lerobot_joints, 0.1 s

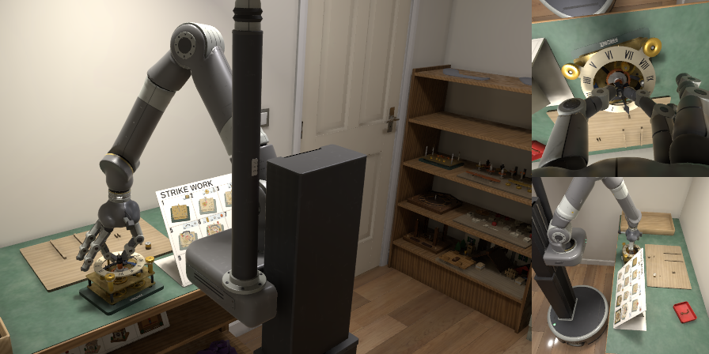R joints -9 28 16 123 -21 30 -53, 482 189 125, 6 6 -100, 17 98 7, 11, tips 0 -19 176, 30 99 175, 0 15 178, -30 100 175. Torso joints 850. Base. Camera -746 699 842, 71 -61 -35, -65 -76 3
{"j1.pos": -8.8, "j2.pos": 27.9, "j3.pos": 16.1, "j4.pos": 123.4, "j5.pos": -20.6, "j6.pos": 29.5, "j7.pos": -53.0, "grip.pos": 7, "thumb_x.pos": 0.0, "thumb_y.pos": -18.7, "thumb_z.pos": 175.9, "index_x.pos": 30.3, "index_y.pos": 99.3, "index_z.pos": 174.9, "middle_x.pos": 0.0, "middle_y.pos": 15.2, "middle_z.pos": 178.2, "ring_x.pos": -30.3, "ring_y.pos": 99.6, "ring_z.pos": 174.7, "t1.pos": 849.6, "forward.pos": 0.0, "left.pos": 0.0, "turn_left.pos": 0.0}

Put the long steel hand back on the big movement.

{"j1.pos": -8.8, "j2.pos": 27.9, "j3.pos": 16.1, "j4.pos": 123.4, "j5.pos": -20.6, "j6.pos": 29.5, "j7.pos": -53.0, "grip.pos": 9, "thumb_x.pos": 0.0, "thumb_y.pos": -20.7, "thumb_z.pos": 175.9, "index_x.pos": 30.3, "index_y.pos": 99.1, "index_z.pos": 175.0, "middle_x.pos": 0.0, "middle_y.pos": 17.2, "middle_z.pos": 178.2, "ring_x.pos": -30.3, "ring_y.pos": 99.3, "ring_z.pos": 174.9, "t1.pos": 849.6, "forward.pos": 0.0, "left.pos": 0.1, "turn_left.pos": 0.0}
